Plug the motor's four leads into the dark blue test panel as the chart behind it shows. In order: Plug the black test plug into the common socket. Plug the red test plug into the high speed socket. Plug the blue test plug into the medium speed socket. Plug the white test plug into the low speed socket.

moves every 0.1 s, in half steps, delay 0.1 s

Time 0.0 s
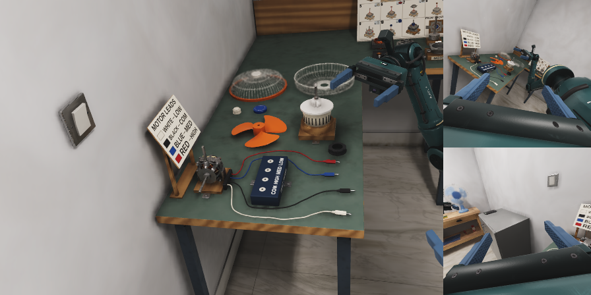C532 R559616468423507437437489577110e628680485 L569612356493509599597476509110e612667280

hold
B500498497
B499492489
B499484478
B498476469
B497471463
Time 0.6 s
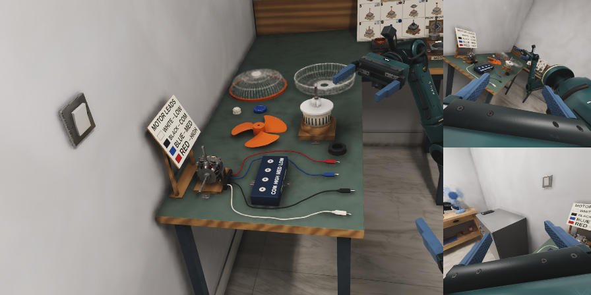C532 R561615474421507440439488579110e631680490 L568612362496509600597476506110e609667285

B497469459
B497469458
B497471461
B497475467
B498481475
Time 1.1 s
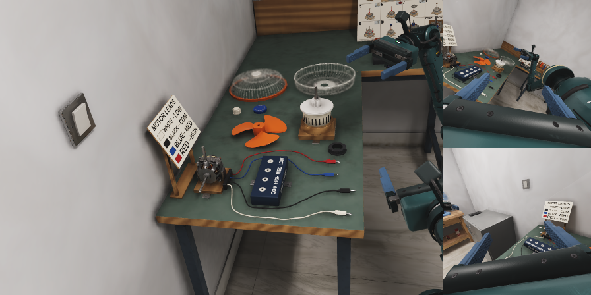C532 R575616503413507452451489587110e646680508 L565612391511509599597476492110e595667309

B499489486
hold
hold
hold
hold
